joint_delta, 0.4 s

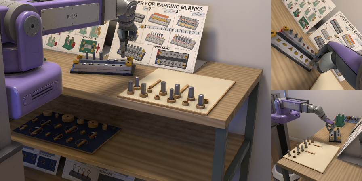R joints 8 87 60 23 -56 -40, 679 -17 120, 0 1 -100, 92 40 0, 9, tips 15 36 122, 24 61 123, 6 60 123, -8 29 67, -17 31 59. Torso joints 702. Base. Camera -864 -854 626, 83 42 -37, 45 -89 1

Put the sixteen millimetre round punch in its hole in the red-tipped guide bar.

R408488538445553615491t499507498i500499500m500494498r500500499l501500500 B500500500
